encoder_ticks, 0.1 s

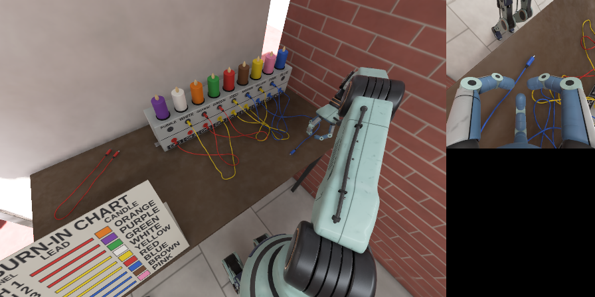R joints 56 61 54 18 91 -91, 322 -426 80, -10 54 -84, 89 42 17, 24, tips 0 -20 133, 17 10 132, -17 10 132. Torso joints 270. Base. Head -28 54. Camera 38 176 710, 52 -28 -81, -47 -88 0
2689,2748,2667,2258,3088,1015,24,0,-20,133,17,10,132,-17,10,132,270,0,0,2048,1731,2660

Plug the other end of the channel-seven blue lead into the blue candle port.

2678,2759,2667,2264,3098,901,24,0,-20,132,17,10,132,-18,10,132,270,0,0,2048,1731,2660
